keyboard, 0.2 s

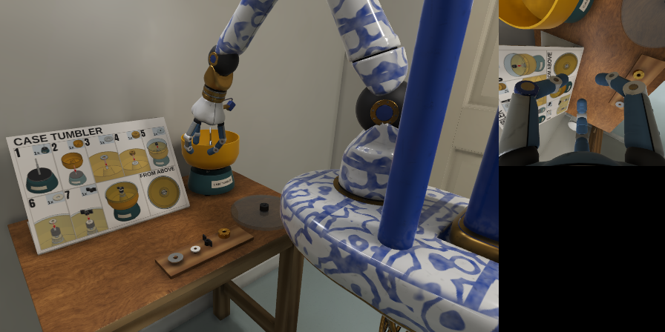R -133 285 870, -29 94 17, 38 28 -88, 48, tips 0 -32 146, 28 16 147, -28 16 146. Base. Camera 510, 1 36 93, 100 -3 0

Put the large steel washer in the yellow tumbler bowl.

> a2 f26 s41 k1 q2
